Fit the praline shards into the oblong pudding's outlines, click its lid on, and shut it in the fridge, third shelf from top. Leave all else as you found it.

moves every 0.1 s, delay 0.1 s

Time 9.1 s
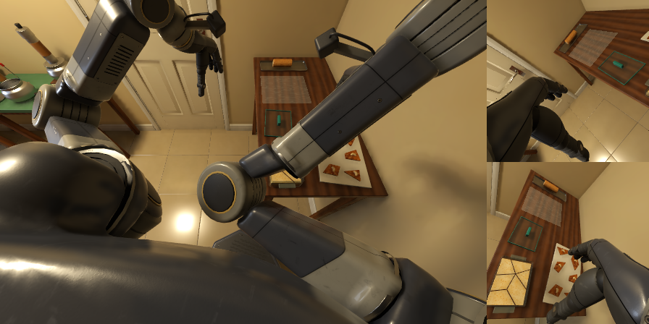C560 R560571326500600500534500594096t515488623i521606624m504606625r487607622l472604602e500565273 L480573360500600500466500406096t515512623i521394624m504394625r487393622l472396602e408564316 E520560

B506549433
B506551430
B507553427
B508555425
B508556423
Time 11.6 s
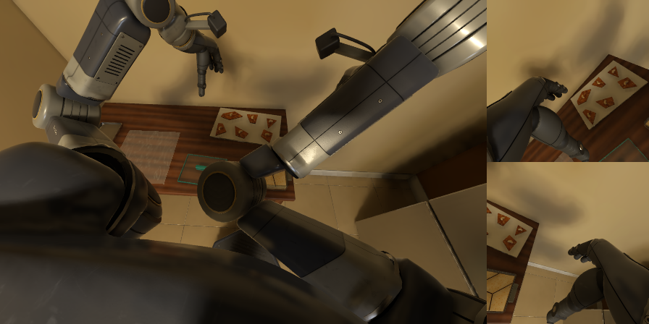C560 R560571326500600500534500594096t515488623i521606624m504606625r487607622l472604602e500565273 L480573360500600500466500406096t515512623i521394624m504394625r487393622l472396602e408564316 E520560

L500499498 B505543440
B505541444
B504539448
B504536452
B504533455
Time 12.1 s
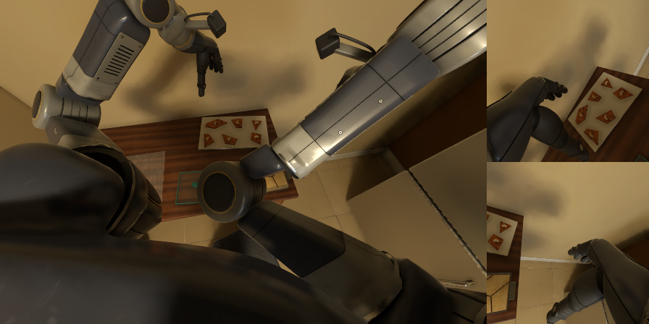C560 R560571326500600500534500594096t515488623i521606624m504606625r487607622l472604602e500565273 L480573360500600500466500406096t515512623i521394624m504394625r487393622l472396602e408564316 E520560

B503530459
B502526464
B502523469
B502520473
B501517477
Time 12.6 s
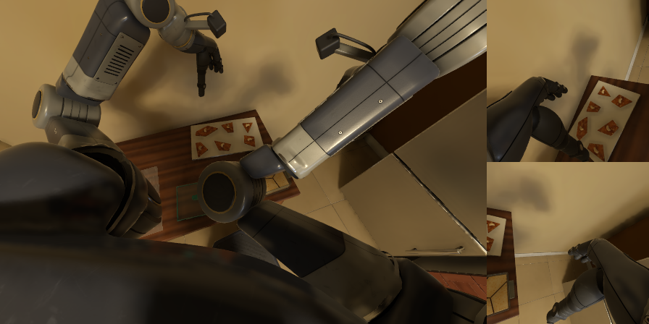C560 R560571326500600500534500594096t515488623i521606624m504606625r487607622l472604602e500565273 L480573360500600500466500406096t515512623i521394624m504394625r487393622l472396602e408564316 E520560

B501513482
B501509487
B500506491
hold
hold
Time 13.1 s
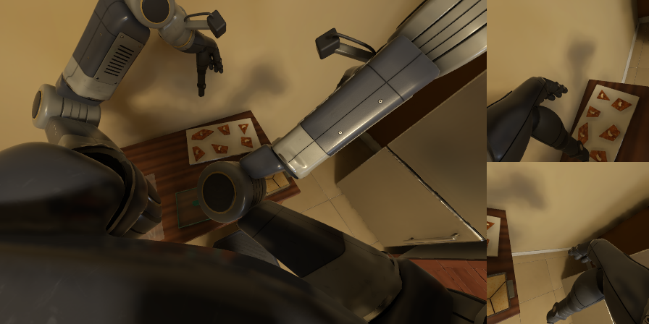C560 R560571326500600500534500594096t515488623i521606624m504606625r487607622l472604602e500565273 L480573360500600500466500406096t515512623i521394624m504394625r487393622l472396602e408564316 E520560

hold
hold
hold
hold
R501499499
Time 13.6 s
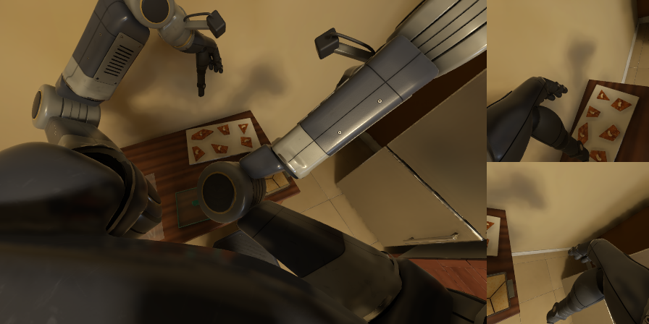C560 R560571326500600500534500594096t515488623i521606624m504606625r487607622l472604602e500565273 L480573360500600500466500406096t515512623i521394624m504394625r487393622l472396602e408564316 E520560

R504496500502501500500
R507493502505502501500e507503507
R510489504507504501500e510506510
R513485507509505500500e511507511
R516482508511505500500e515507514
